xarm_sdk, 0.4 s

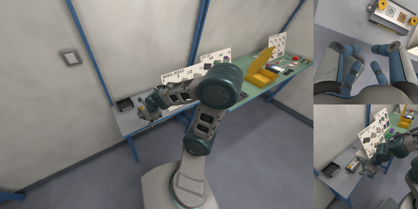R 467 83 132, 31 6 -95, -12 -99 -10, 43, tips 0 -31 158, 31 0 158, 0 31 158, -31 0 158. Base. Camera 17 145 761, 66 -15 -74, -23 -97 0
arm.set_servo_cartesian([466.6, 83.1, 131.7, -174.0, -17.4, -8.5])
arm.set_gripper_position(227)
arm.move_thumb(0.0, -30.7, 157.7)
arm.move_index(31.1, 0.0, 157.5)
arm.move_middle(0.0, 31.1, 157.5)
arm.move_ring(-31.1, 0.0, 157.5)
base.move(0.0, 0.0, 0.0)

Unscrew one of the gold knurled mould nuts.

arm.set_servo_cartesian([466.5, 82.8, 131.8, -173.9, -17.3, -8.5])
arm.set_gripper_position(228)
arm.move_thumb(0.0, -30.9, 157.7)
arm.move_index(31.1, 0.0, 157.6)
arm.move_middle(0.0, 31.0, 157.6)
arm.move_ring(-31.1, 0.0, 157.6)
base.move(19.8, 0.1, 0.4)
